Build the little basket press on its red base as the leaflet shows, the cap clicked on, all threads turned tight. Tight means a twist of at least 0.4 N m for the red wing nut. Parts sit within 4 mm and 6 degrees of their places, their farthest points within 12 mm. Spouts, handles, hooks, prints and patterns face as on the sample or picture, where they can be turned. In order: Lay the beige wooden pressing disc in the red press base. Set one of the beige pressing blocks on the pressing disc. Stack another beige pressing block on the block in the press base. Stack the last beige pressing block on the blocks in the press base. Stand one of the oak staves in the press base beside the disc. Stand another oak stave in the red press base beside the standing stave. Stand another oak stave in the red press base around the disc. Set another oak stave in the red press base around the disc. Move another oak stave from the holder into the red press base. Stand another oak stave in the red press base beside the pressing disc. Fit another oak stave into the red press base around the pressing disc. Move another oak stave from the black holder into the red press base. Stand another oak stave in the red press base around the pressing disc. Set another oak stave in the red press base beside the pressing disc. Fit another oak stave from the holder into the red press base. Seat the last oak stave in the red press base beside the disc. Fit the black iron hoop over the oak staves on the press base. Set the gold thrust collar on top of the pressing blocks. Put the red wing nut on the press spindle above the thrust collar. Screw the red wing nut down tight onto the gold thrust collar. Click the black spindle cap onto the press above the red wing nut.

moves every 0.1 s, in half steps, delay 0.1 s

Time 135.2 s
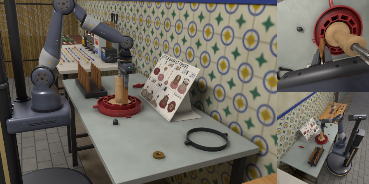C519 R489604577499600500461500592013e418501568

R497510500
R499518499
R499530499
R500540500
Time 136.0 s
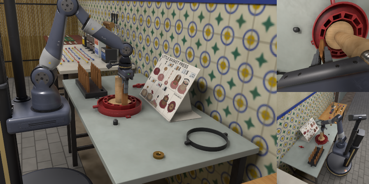C519 R489613577499600500461500592013e422502568

R499514499
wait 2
R500506500
R500500500500500500519
R499498499
hold
R500498500
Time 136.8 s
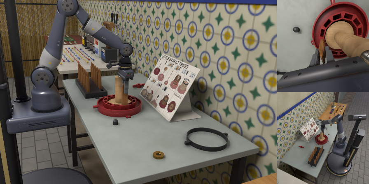C519 R488613577499600500461500592029e422502568

R497498500
R486498494
R468498486500502500500
R444500479500510500500
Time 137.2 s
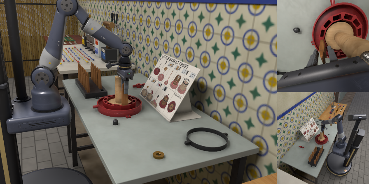C519 R486612576499600500461500592032e419501568

R427498476500520500500
R424498487500528500500
R429498504500534500500
R441498525500536500500
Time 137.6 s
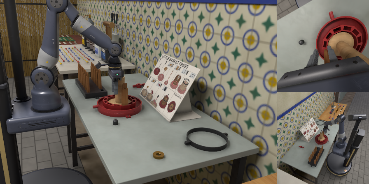C519 R472612573499600500477500597032e406498566

R449498543500536500500
R458500557500536500500
R464500567501536501500
R471504574501536501500
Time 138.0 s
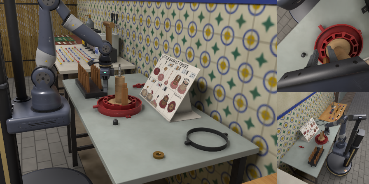C519 R461612583500600499504501600032e400496567

R477506580501536501500
R480506583501536499500
R482504583501536499500
R485506583501536501500
